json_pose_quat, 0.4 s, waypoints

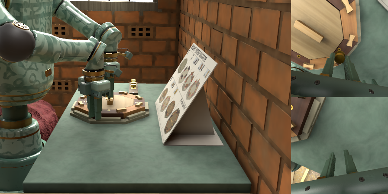R 380 -203 894, 0 1 -100, 79 -61 0, 23. L 394 -48 923, 0 0 -100, 50 -87 0, 24. Base. Camera 650 -1239 1284, -10 95 -29, 99 11 2
{"right": {"position": [0.380, -0.203, 0.894], "rotation": [0.002, -0.898, -0.439, -0.003], "gripper": 0.023}, "left": {"position": [0.394, -0.048, 0.923], "rotation": [0.002, 0.966, 0.257, -0.002], "gripper": 0.024}, "base": [0.000, 0.000, 0.000]}

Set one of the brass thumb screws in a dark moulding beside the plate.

{"left": {"position": [0.394, -0.049, 0.917], "rotation": [0.002, 0.965, 0.261, -0.002], "gripper": 0.000}}
